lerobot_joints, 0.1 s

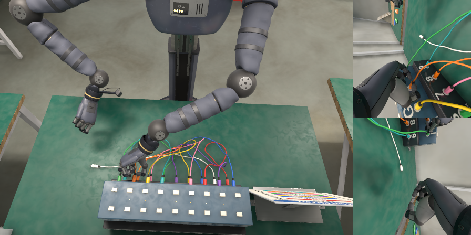R joints 32 74 -94 117 -22 -70 68, 367 -432 908, 17 -67 -72, 97 24 0, 10, tips 18 30 106, 18 64 107, 6 44 74, -10 40 66, -21 39 60. L joints 54 -5 -89 58 23 -30 -19, 587 -184 925, 69 5 -73, 2 100 8, 8, tips 22 -31 106, 18 -63 107, 6 -45 62, -11 -44 56, -22 -42 51. Torso joints 869. Base. Camera 791 -37 1760, -49 1 -87, -2 100 2
{"right_j1.pos": 31.6, "right_j2.pos": 73.5, "right_j3.pos": -93.8, "right_j4.pos": 117.2, "right_j5.pos": -22.2, "right_j6.pos": -70.2, "right_j7.pos": 68.2, "right_grip.pos": 10, "right_thumb_x.pos": 17.7, "right_thumb_y.pos": 29.5, "right_thumb_z.pos": 106.4, "right_index_x.pos": 17.6, "right_index_y.pos": 64.5, "right_index_z.pos": 107.3, "right_middle_x.pos": 6.1, "right_middle_y.pos": 43.7, "right_middle_z.pos": 74.1, "right_ring_x.pos": -10.3, "right_ring_y.pos": 40.0, "right_ring_z.pos": 66.1, "right_little_x.pos": -21.4, "right_little_y.pos": 38.7, "right_little_z.pos": 59.8, "left_j1.pos": 53.8, "left_j2.pos": -5.0, "left_j3.pos": -89.0, "left_j4.pos": 57.7, "left_j5.pos": 23.5, "left_j6.pos": -30.1, "left_j7.pos": -18.9, "left_grip.pos": 8, "left_thumb_x.pos": 21.8, "left_thumb_y.pos": -31.1, "left_thumb_z.pos": 105.7, "left_index_x.pos": 17.8, "left_index_y.pos": -63.1, "left_index_z.pos": 107.0, "left_middle_x.pos": 6.3, "left_middle_y.pos": -45.4, "left_middle_z.pos": 62.1, "left_ring_x.pos": -10.6, "left_ring_y.pos": -43.7, "left_ring_z.pos": 55.9, "left_little_x.pos": -22.4, "left_little_y.pos": -42.5, "left_little_z.pos": 50.9, "t1.pos": 868.9, "forward.pos": 0.0, "left.pos": 0.0, "turn_left.pos": 0.0}

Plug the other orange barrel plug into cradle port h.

{"right_j1.pos": 31.6, "right_j2.pos": 73.6, "right_j3.pos": -93.8, "right_j4.pos": 117.1, "right_j5.pos": -22.2, "right_j6.pos": -70.1, "right_j7.pos": 68.3, "right_grip.pos": 10, "right_thumb_x.pos": 17.9, "right_thumb_y.pos": 29.6, "right_thumb_z.pos": 106.3, "right_index_x.pos": 17.5, "right_index_y.pos": 64.2, "right_index_z.pos": 107.2, "right_middle_x.pos": 6.1, "right_middle_y.pos": 43.8, "right_middle_z.pos": 74.4, "right_ring_x.pos": -10.3, "right_ring_y.pos": 39.9, "right_ring_z.pos": 66.1, "right_little_x.pos": -21.2, "right_little_y.pos": 38.7, "right_little_z.pos": 59.8, "left_j1.pos": 52.8, "left_j2.pos": -4.5, "left_j3.pos": -88.7, "left_j4.pos": 59.4, "left_j5.pos": 21.2, "left_j6.pos": -30.9, "left_j7.pos": -18.0, "left_grip.pos": 9, "left_thumb_x.pos": 19.3, "left_thumb_y.pos": -30.2, "left_thumb_z.pos": 105.7, "left_index_x.pos": 17.8, "left_index_y.pos": -64.2, "left_index_z.pos": 107.0, "left_middle_x.pos": 6.3, "left_middle_y.pos": -43.9, "left_middle_z.pos": 68.1, "left_ring_x.pos": -10.6, "left_ring_y.pos": -42.7, "left_ring_z.pos": 59.8, "left_little_x.pos": -21.9, "left_little_y.pos": -41.5, "left_little_z.pos": 54.4, "t1.pos": 868.9, "forward.pos": 0.1, "left.pos": 0.0, "turn_left.pos": 0.0}
